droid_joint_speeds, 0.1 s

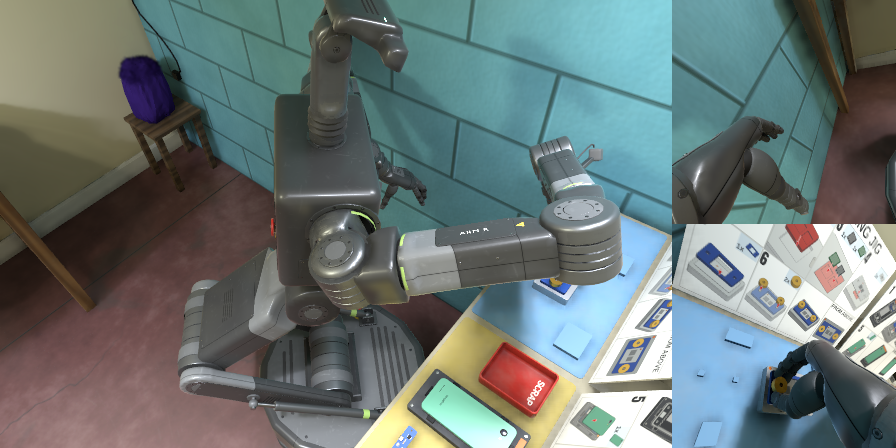R joints 115 13 -115 95 83 -98 144, 511 -97 847, 0 0 -100, 41 -91 0, 19, tips 15 27 125, 25 61 126, 6 61 125, -10 42 56, -22 42 51. L joints 46 84 -111 131 -27 -51 110, 238 325 610, 0 0 -100, -100 0 0, 96, tips 15 12 123, 21 -106 124, 4 -106 125, -13 -107 122, -28 -104 102. Torso joints 195. Base. Camera 51 -672 1688, -1 66 -75, 99 -8 -9

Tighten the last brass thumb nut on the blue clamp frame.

[0.13, 0.30, -0.12, 0.59, -0.60, 0.55, -0.82, 0.78, 0.001, -0.015, 0.004, 0.000, 0.000, 0.000, 0.000, 0.014, 0.002, 0.000, 0.000, 0.000, 0.000, 0.000, 0.000, 0.00, 0.00, 0.00, 0.00, 0.00, 0.00, 0.00, 0.00, 0.000, 0.000, 0.000, 0.000, 0.000, 0.000, 0.000, 0.000, 0.000, 0.000, 0.000, 0.000, 0.000, 0.000, 0.000, -0.001, 0.000, 0.000, 0.00]
